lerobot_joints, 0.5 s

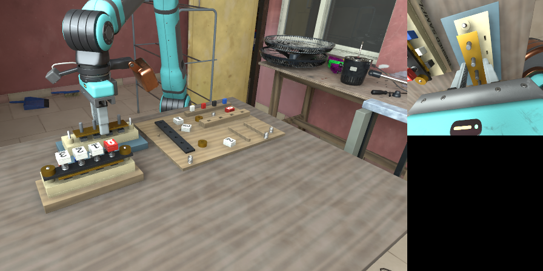R joints 60 12 94 0 73 -136, 415 -621 71, 0 0 -100, -97 25 0, 35. Camera 1017 -971 402, -55 69 -47, 77 64 5
{"j1.pos": 60.3, "j2.pos": 12.5, "j3.pos": 94.1, "j4.pos": 0.0, "j5.pos": 73.1, "j6.pos": -135.6, "grip.pos": 32}

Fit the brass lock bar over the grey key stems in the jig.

{"j1.pos": 60.3, "j2.pos": 12.7, "j3.pos": 94.9, "j4.pos": 0.0, "j5.pos": 72.1, "j6.pos": -135.6, "grip.pos": 0}
